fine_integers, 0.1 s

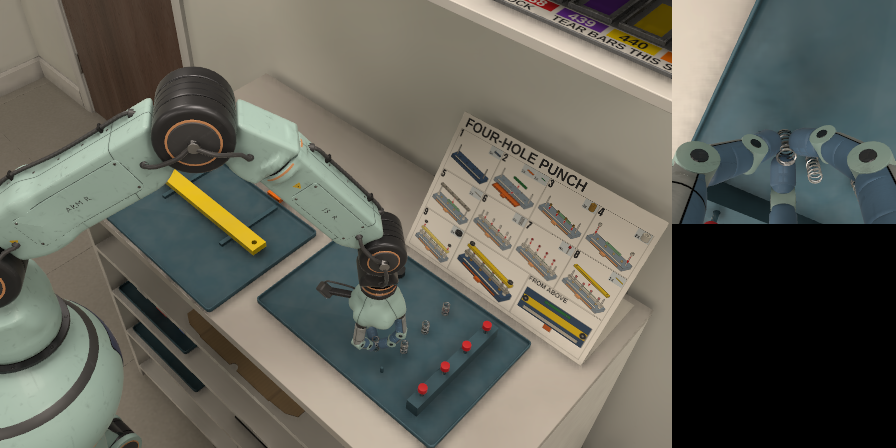R 430 -354 64, 0 -1 -100, 100 1 0, 8, tips 0 -11 146, 11 6 146, -11 6 146. Base. Camera -131 -816 1125, 49 48 -73, 70 -71 0
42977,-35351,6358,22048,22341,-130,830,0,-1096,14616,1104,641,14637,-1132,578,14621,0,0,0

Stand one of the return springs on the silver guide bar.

44848,-30829,6958,22242,22148,6,0,0,-264,14199,-21,1,14023,22,-51,13999,4,1,0
